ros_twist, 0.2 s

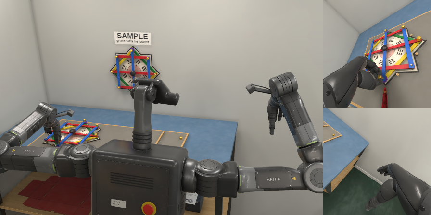R 364 -412 278, 0 0 -100, 100 0 0, 96, tips 15 -12 123, 21 106 124, 4 106 125, -13 107 122, -28 104 102. L 424 569 60, 0 0 -100, -87 -49 0, 6, tips 15 -35 125, 24 -56 126, 7 -54 126, -10 -41 59, -22 -41 54. Base. Camera -858 -352 853, 88 26 -39, 28 -96 -3

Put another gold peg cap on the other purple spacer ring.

right_twist: {linear: {x: 0.000, y: 0.000, z: 0.000}, angular: {x: 0.00, y: 0.00, z: 0.00}}
right_gripper: {position: 0.096}
right_thumb: {thumb_x: 0.000, thumb_y: 0.000, thumb_z: 0.000}
right_index: {index_x: 0.000, index_y: 0.000, index_z: 0.000}
right_middle: {middle_x: 0.000, middle_y: 0.000, middle_z: 0.000}
right_ring: {ring_x: 0.000, ring_y: 0.000, ring_z: 0.000}
right_little: {little_x: 0.000, little_y: 0.000, little_z: 0.000}
left_twist: {linear: {x: 0.000, y: -0.006, z: -0.017}, angular: {x: 0.00, y: 0.00, z: 0.00}}
left_gripper: {position: 0.000}
left_thumb: {thumb_x: 0.000, thumb_y: 0.000, thumb_z: 0.000}
left_index: {index_x: 0.000, index_y: 0.000, index_z: 0.000}
left_middle: {middle_x: 0.000, middle_y: 0.000, middle_z: 0.000}
left_ring: {ring_x: 0.000, ring_y: 0.000, ring_z: 0.000}
left_little: {little_x: 0.000, little_y: 0.000, little_z: 0.000}
cmd_vel: {linear: {x: 0.000, y: 0.000}, angular: {z: 0.00}}
